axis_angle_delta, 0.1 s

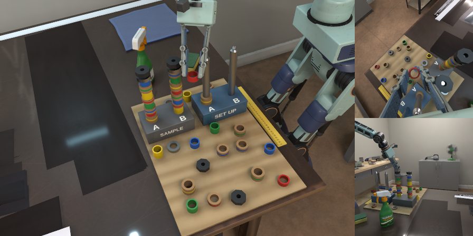R 589 189 286, 23 42 -88, 88 -48 0, 32. Camera 767 851 834, -12 -67 -74, -96 26 -8

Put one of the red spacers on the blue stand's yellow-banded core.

position: -2.8 -3.8 2.1; rotation: -0.04 0.17 0.99 2.3; gripper: 2.7
